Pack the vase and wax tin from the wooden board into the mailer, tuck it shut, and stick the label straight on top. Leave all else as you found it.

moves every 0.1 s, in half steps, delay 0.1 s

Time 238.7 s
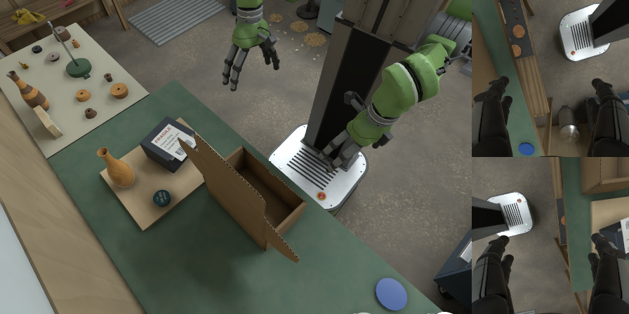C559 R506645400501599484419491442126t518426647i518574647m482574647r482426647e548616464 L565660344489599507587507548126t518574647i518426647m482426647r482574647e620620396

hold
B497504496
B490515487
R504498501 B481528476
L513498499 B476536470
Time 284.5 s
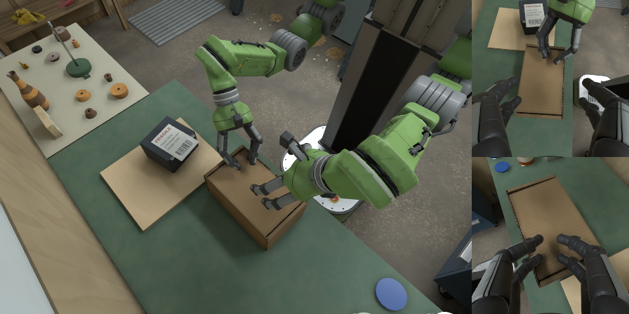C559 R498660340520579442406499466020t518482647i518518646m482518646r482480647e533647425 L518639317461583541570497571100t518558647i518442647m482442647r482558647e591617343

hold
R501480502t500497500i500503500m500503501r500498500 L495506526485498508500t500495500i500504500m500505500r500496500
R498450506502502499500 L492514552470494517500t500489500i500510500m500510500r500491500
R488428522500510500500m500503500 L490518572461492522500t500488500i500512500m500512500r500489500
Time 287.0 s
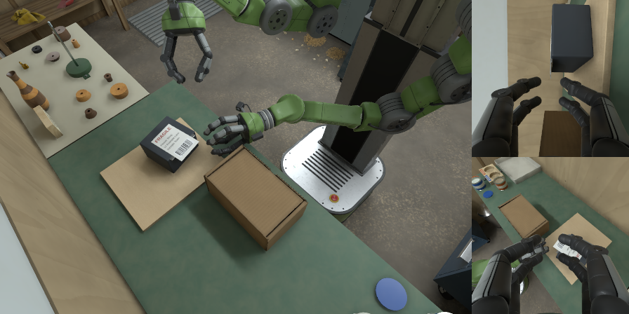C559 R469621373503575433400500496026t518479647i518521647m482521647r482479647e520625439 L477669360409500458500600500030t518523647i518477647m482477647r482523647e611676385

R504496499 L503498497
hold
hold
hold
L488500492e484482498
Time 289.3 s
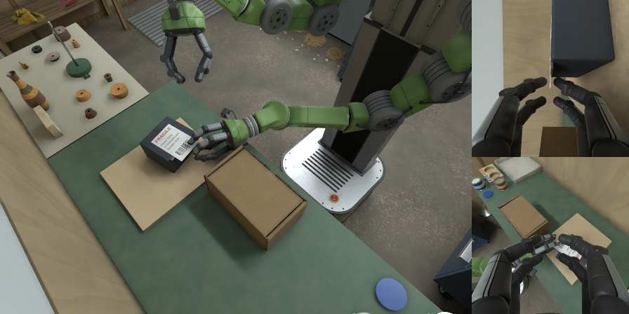C559 R469621373503575433400500496026t518479647i518521647m482521647r482479647e521624439 L466669355409501458500600500008t518511647i518488647m482487647r482512647e600672384

Lt500495500i500506500m500506500r500494500
L502496499i500505500m500506500
L502484501497500497500t500496498i500506497m500505497r500494497
L499472502494500492500t500492495i500514493m500512493r500487493
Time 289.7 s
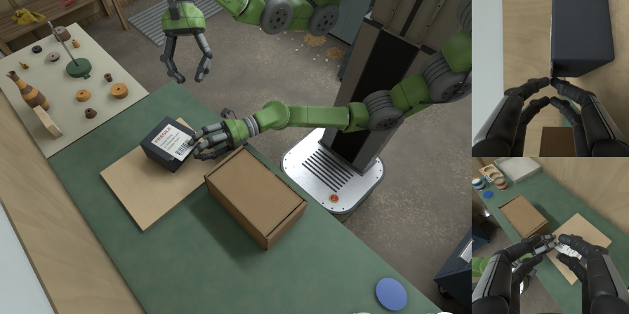C559 R469621373503575433400500496026t518479647i518521647m482521647r482479647e521624439 L466669355409501458500600500000t518506647i518492648m482493647r482507648e600672384

L495460503491500487500t500486492i500520488m500518489r500481488
L495450505486500482500i500519489
L494436507482500474500r500482490
L501424511481500472500i500518491m500518491
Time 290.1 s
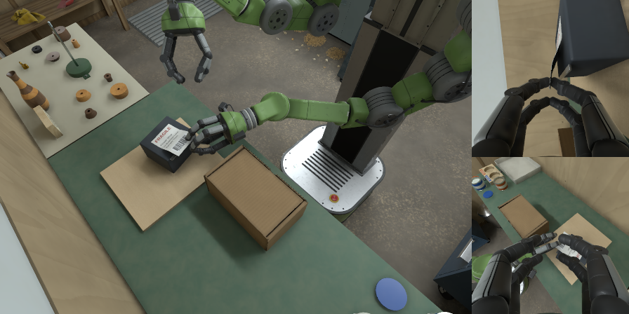C559 R469621373503575433400500496026t518479647i518521647m482521647r482479647e521624439 L465662355410506458510599493000t518505646i518494646m482494645r482505645e599667384

L531436521486508477500
L568454533492516485500
L596474535498518493500
L610486528502518499500
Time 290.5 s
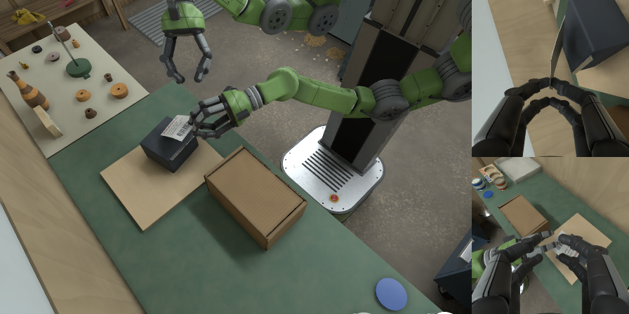C559 R469621373503575433400500496026t518479647i518521647m482521647r482479647e521624439 L471649360409517462525595481000t518505646i518494646m482494645r482505645e602662385

L616492516504516501500
L616490501502512499500
L613486481501506496500
R503502497 L609482466500502494500e590492511
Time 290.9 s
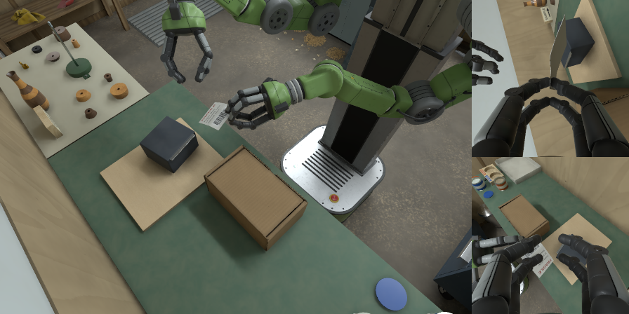C559 R469620373503575433400500496026t518479647i518521647m482521647r482479647e521624439 L496646364406519473525595480000t518505646i518494646m482494645r482505645e626664385

R513514483499490502500 L598476444498496491500e569488515
R522528465501478502500 L583472425496490491500e539486517
R532544445503466503500 L561470407495486488500
R540558432503458505500 L539470395493484488500
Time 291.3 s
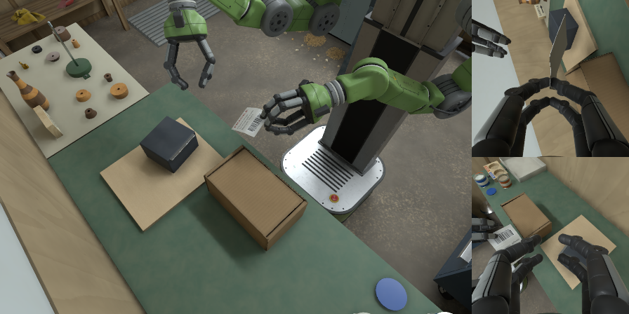C559 R472624369507575434401499488026t518479647i518521647m482521647r482479647e520626437 L516642353407524472531593479000t518505646i518494646m482494645r482505645e641661388

R541564426503456505500 L514472390492486490500
R544564425503454505500 L491478390493494494500
R543562427501454504500 L475498396493510502500
R542558431501458504500 L468518406492522512500
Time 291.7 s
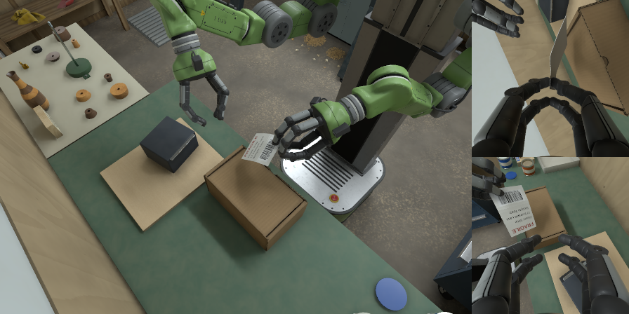C559 R482639352528577443412497452026t518479647i518521647m482521647r482479647e519629425 L519636327411529465538589475000t518505646i518494646m482494645r482505645e628659383

R536546446501468504500 L481536441496520513500
R527532462501476502500 L496544476498510508500
R515514483499488502500e493506479 L503530497e503508503
R506500500e496506493 L503510503499500502500e502506501
